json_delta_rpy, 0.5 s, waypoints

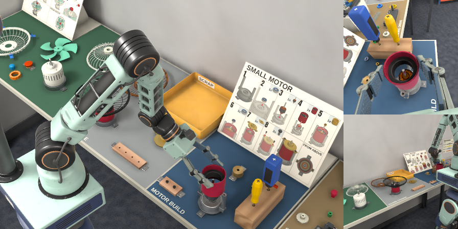R 435 -217 168, 31 -68 -67, -90 -43 1, 79. Base. Camera -315 -905 1418, 46 55 -70, 76 -65 -1

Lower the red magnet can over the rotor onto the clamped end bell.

{"arm": {"position": {"x": -0.7, "y": 0.2, "z": -52.1}, "rotation": {"roll": 0.3, "pitch": 0.2, "yaw": 0.7}, "grip": 0.50}, "base": {"forward": 0.0, "left": -0.1, "turn_left": 0.0}}
